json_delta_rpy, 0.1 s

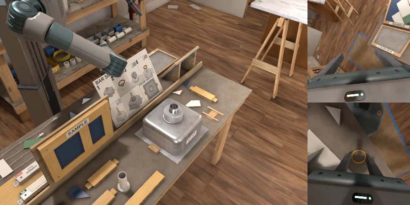R 315 49 845, 0 0 -100, -13 99 0, 57. L 492 531 1152, 47 33 -82, 3 -93 -36, 128. Base. Camera 686 -1261 1979, -4 72 -70, 100 6 0

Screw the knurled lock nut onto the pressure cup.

{"right": {"position": {"x": 0.2, "y": 0.0, "z": 5.4}, "grip": 0.37}}
